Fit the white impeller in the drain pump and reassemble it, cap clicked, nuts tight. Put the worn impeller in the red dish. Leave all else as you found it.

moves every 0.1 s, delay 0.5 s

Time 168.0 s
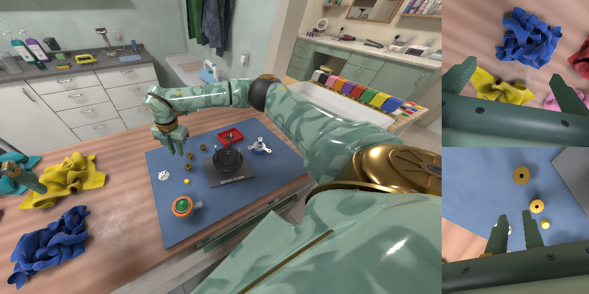C546 R453610339501600500597499475022e526549340 L382583278500600500423500436110e377531207 E460546

hold
R500500500
hold
R501501500
R502508500
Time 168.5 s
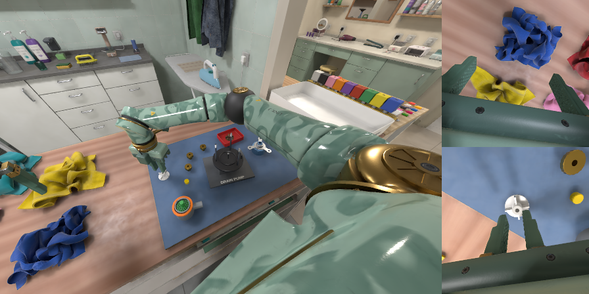C546 R440618328500600500597500476022e512554334 L382583278500600500423500436110e377531207 E460546

R503516499
R502516499
R501512500
R501507500
R501503500
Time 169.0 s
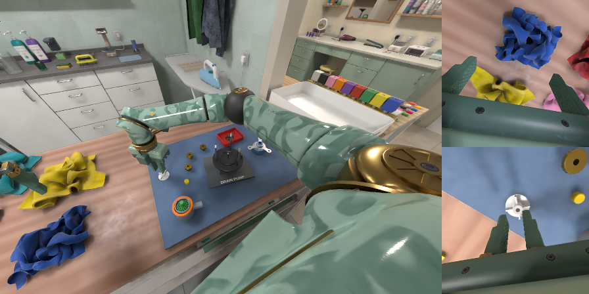C546 R440618328500600500597500476022e512554334 L382583278500600500423500436110e377531207 E460546

hold
R500502499500500500478
hold
hold
R501502500
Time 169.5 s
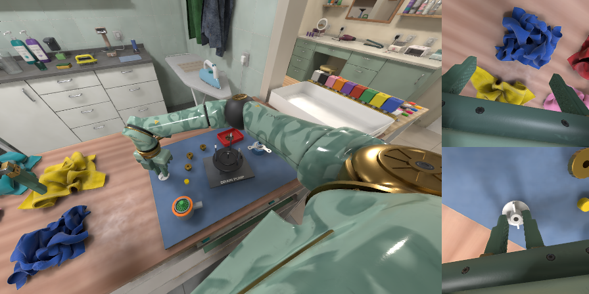C546 R440625328500600500597500476022e512558333 L382583278500600500423500436110e377531207 E460546

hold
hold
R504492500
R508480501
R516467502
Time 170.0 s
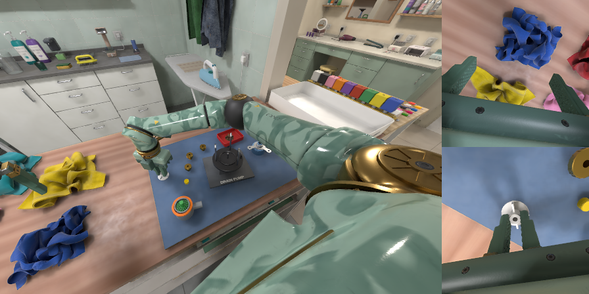C546 R440625328500600500597500476016e512558333 L382583278500600500423500436110e377531207 E460546

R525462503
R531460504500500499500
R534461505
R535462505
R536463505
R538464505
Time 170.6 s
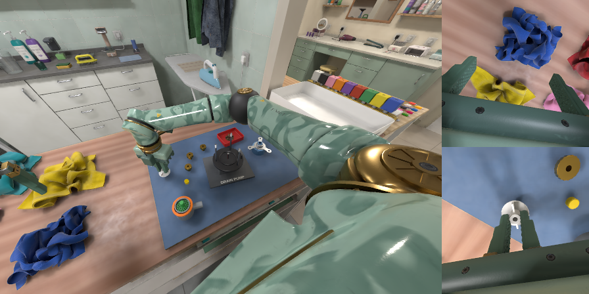C546 R444617329499600500597501476016e516554336 L382583278500600500423500436110e377531207 E460546

R539465505
R539467506
R540468506
R542471506
R544474506
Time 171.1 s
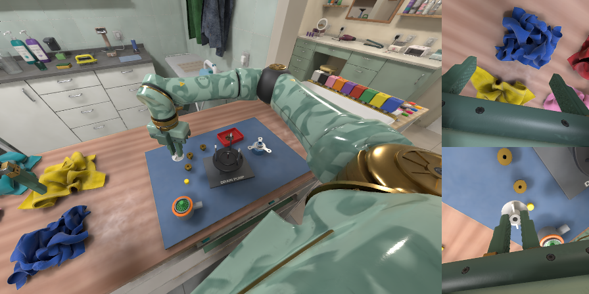C546 R462597332500600500597501476016e534541342 L382583278500600500423500436110e377531207 E460546

R544481507
R543490506
R535505505
R525516504
R514522502
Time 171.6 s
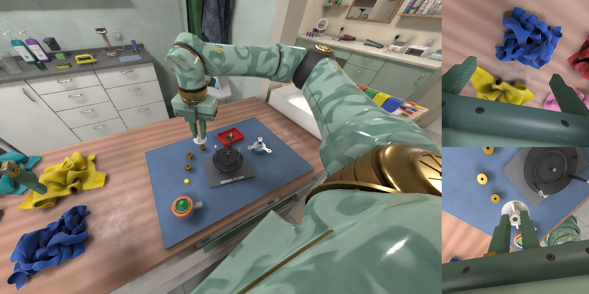C546 R483580335500600500597501476016e555533341 L382583278500600500423500436110e377531207 E460546

R507521500
R502513500
hold
hold
hold
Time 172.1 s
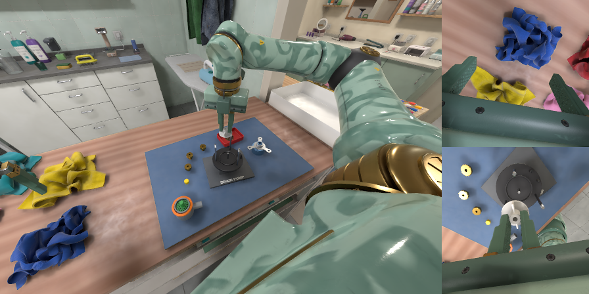C546 R502578338500600500597500476016e574533336 L382583278500600500423500436110e377531207 E460546

R501511499
R501524499
R500532500
R500534500
R500527500
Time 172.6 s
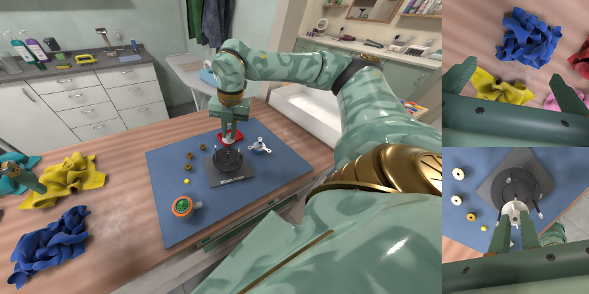C546 R504584339500600500597500476016e576536336 L382583278500600500423500436110e377531207 E460546

R501519499
R500513499
R500510499
R500506500
hold
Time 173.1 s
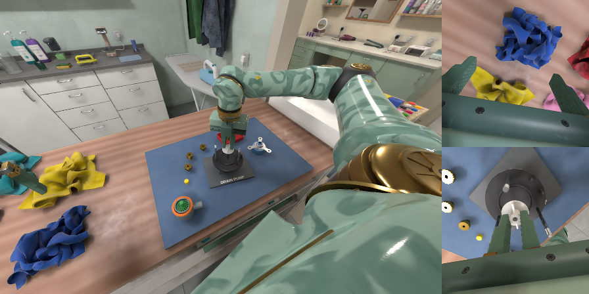C546 R504599338501600500597499476016e576541336 L382583278500600500423500436110e377531207 E460546

hold
hold
R500504500
R500509500
R500511499
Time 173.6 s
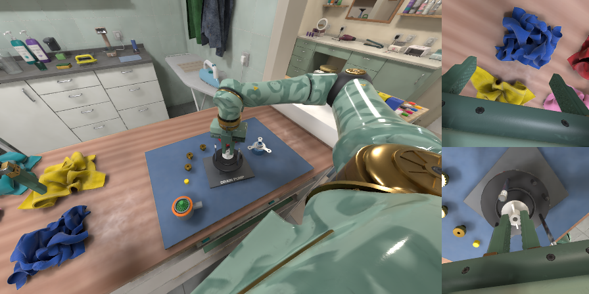C546 R504604339500600500597500476016e576544336 L382583278500600500423500436110e377531207 E460546

R500510499
R500509500
R500509500
R500509499
R500511499
R500512499499500500500
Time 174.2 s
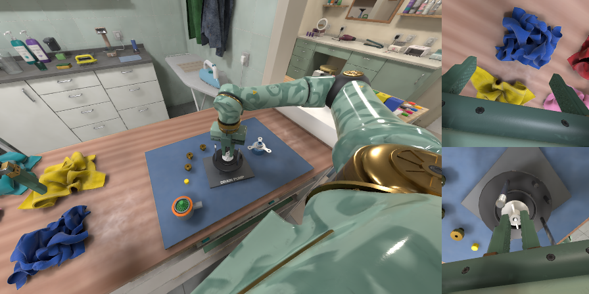C546 R504608339500600501597500476016e576545336 L382583278500600500423500436110e377531207 E460546

hold
hold
R500506499
R500501499499500500511
R500499499
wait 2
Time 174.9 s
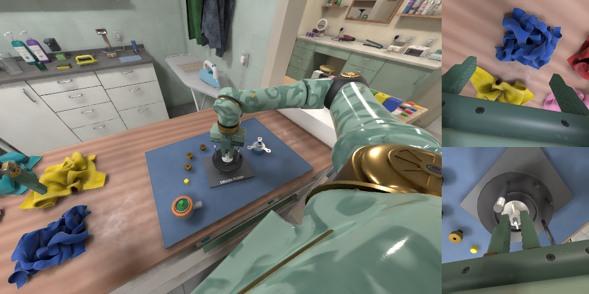C546 R504610339500600501597500476016e575546337 L382583279500600500423500436110e376531208 E460546

R500498500
R501490500
R501480500
R500470499
R500462499
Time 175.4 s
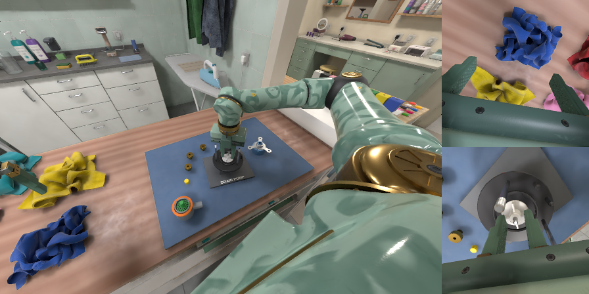C546 R504609338500600500597500476027e576546336 L382583278500600500423500436110e377531207 E460546

R500462500
R498465499500500500504e496485501
R489472495e489484504
R478478490e478487508
R466487484e464494512
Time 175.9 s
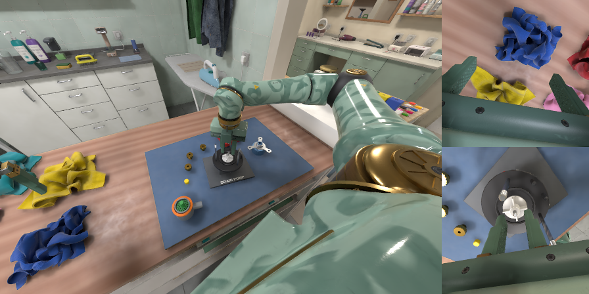C546 R504601338500600500597500476027e577543336 L382583278500600500423500436110e377531207 E460546

R458497481e455497512
R455507480e451501510
R456515480
R460526482
R465532485
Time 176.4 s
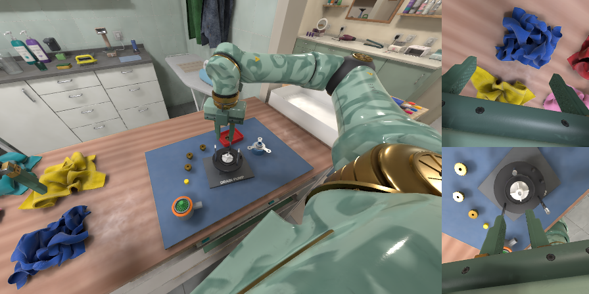C546 R499584336500600500597500476031e571536338 L382583279500600500423500436110e377531207 E460546

R472540487
R478545490
R485547493
R491547496
R496539498
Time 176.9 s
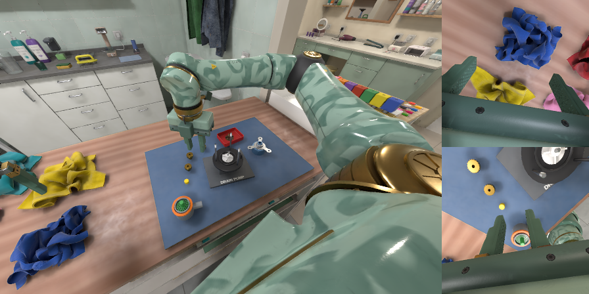C546 R476589326501600500597499476031e547537342 L382583278500600500423500436110e377531207 E460546

R499528499
R500515499
hold
hold
hold
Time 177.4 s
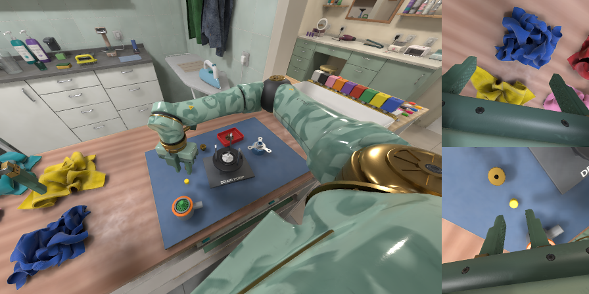C546 R465613321501600500597499476031e534551341 L382583278500600500423500436110e377531207 E460546

R501509500
R501517500
R500517500
R500512500
R500506500
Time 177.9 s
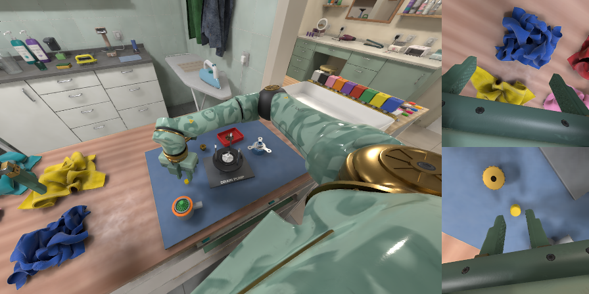C546 R465620321500600500597500476031e534555341 L382583278500600500423500436110e377531207 E460546

hold
hold
R501499499500500500469
hold
hold
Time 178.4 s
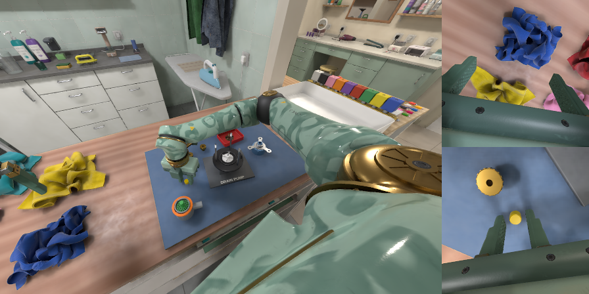C546 R465627321500600500597500476031e533559340 L382583278500600500423500436110e377531207 E460546

hold
R500500500
hold
hold
R501487500
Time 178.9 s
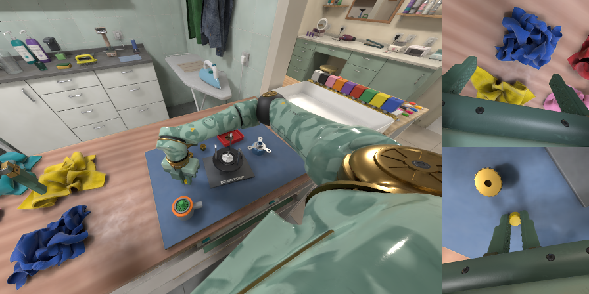C546 R465628321500600500597500476016e534559340 L382583278500600500423500436110e377531207 E460546

R503474501
R508462503
R513456505
R518453507
R521454508
R524455510
R526457511
R529459512
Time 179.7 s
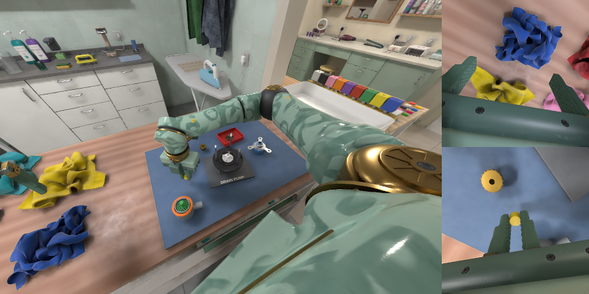C546 R466618322500600500597500476016e536554341 L382583278500600500423500436110e377531207 E460546

R531461513
R534463514
R536469515
R536480515
R533492514
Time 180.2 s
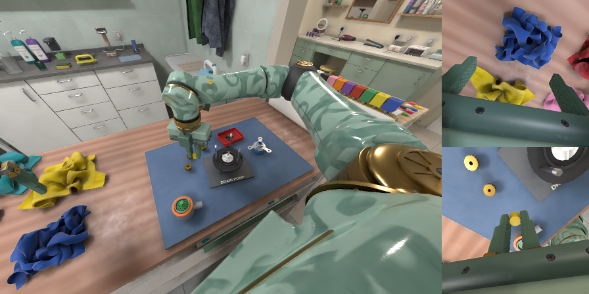C546 R478593327500600500597500476016e549540342 L382583278500600500423500436110e377531207 E460546

R526508511
R518522508
R511526504
R505523502
R501513500
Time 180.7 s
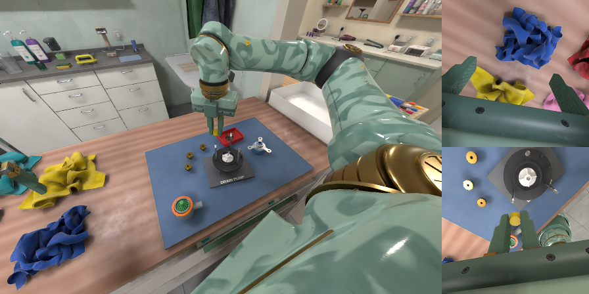C546 R495576335499600500597501476016e567532339 L382583278500600500423500436110e377531207 E460546

R500504499
hold
hold
R501510500
R500522500
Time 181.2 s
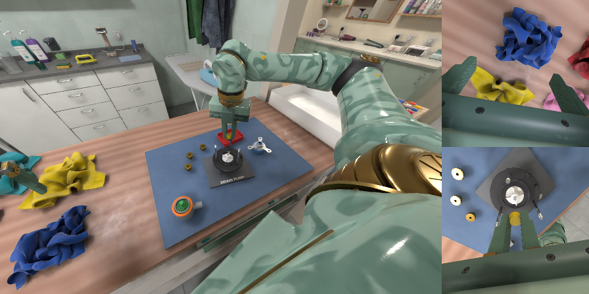C546 R504586339500600500597500476016e577537336 L382583278500600500423500436110e377531207 E460546

R500531500
R500534499
R500528499
R500519500
R501514500
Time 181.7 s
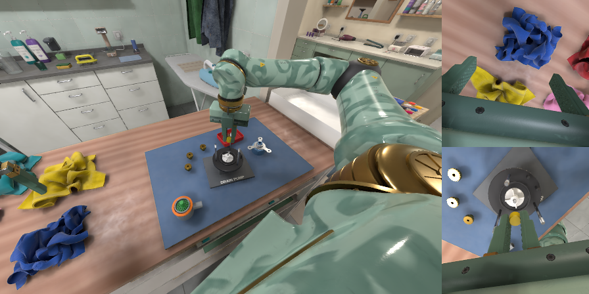C546 R504590339500600500597500476016e577538336 L382583278500600500423500436110e377531207 E460546

R501511499
hold
R500501500
hold
hold
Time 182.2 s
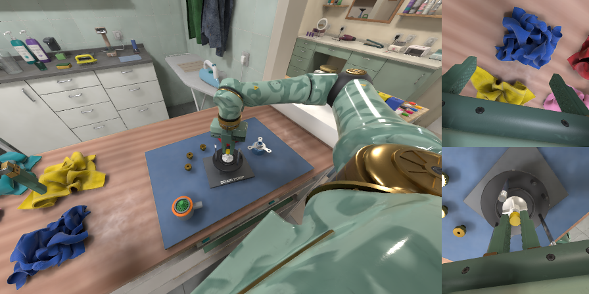C546 R504605339500600500597500476016e576544336 L382583278500600500423500436110e377531207 E460546

R500504500
R500507500e501500500
R500510500
R501513500499500500500
hold
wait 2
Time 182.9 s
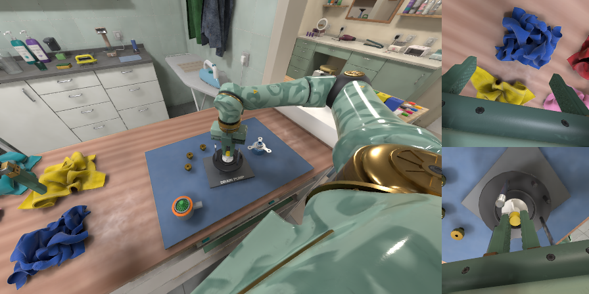C546 R504607339500600500597500476016e576545336 L382583278500600500423500436110e377531207 E460546

R501509499
R500506499
R500502499
R500499500
R500498500
hold
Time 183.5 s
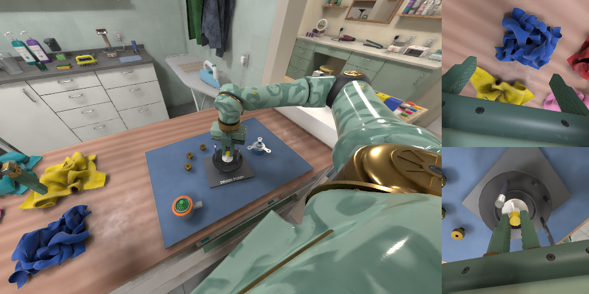C546 R504607339500600501597500476016e576545337 L382583279500600500423500436110e377531208 E460546

hold
R500499500
R500499500500500501515
R500500500
hold
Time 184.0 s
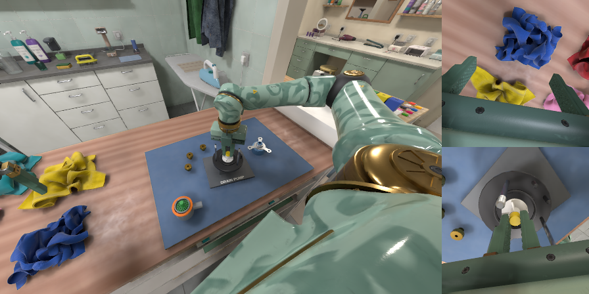C546 R504607339500600500597500476016e576544336 L382583278500600500423500436110e377531207 E460546

hold
R500498499
R500491499
R500483500
R501474500
R501466499
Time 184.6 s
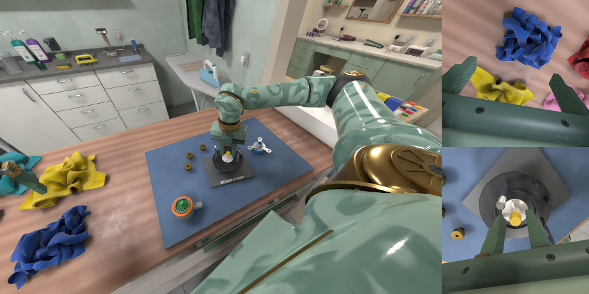C546 R504607339500600500597500476031e577545336 L382583278500600500423500436110e377531207 E460546

R500461499
R498461498500500499525
R493468491
R487478484e486486505
R479491474500500500500e476492508
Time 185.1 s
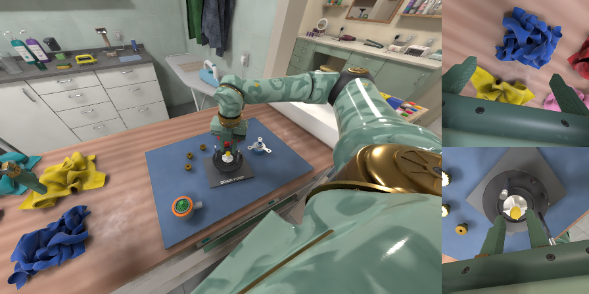C546 R504600339499600500597500476031e577542336 L382583278500600500423500436110e377531207 E460546

R473502467e469498510
R471512464e464506511
R470517464e460507509
R471522464e457512507
R472523464
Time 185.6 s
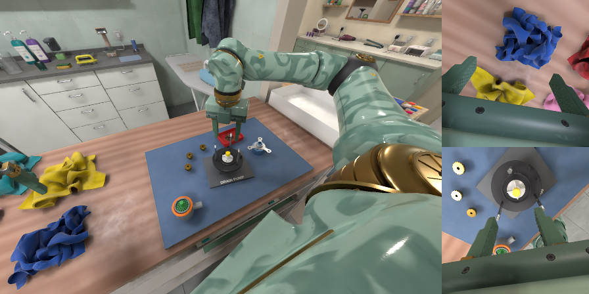C546 R501583335500600500597500476056e573535337 L382583279500600500423500436110e377531207 E460546

R473526465
R472526466500500501500
R473527467
R475526469
R480522475
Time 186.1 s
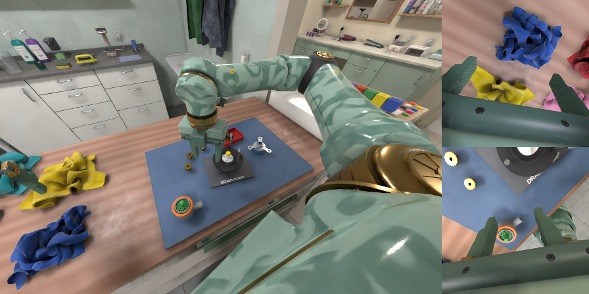C546 R486589316501600500597499476056e553537342 L382583279500600500423500436110e377531207 E460546

R486516483
R493508491
hold
hold
hold
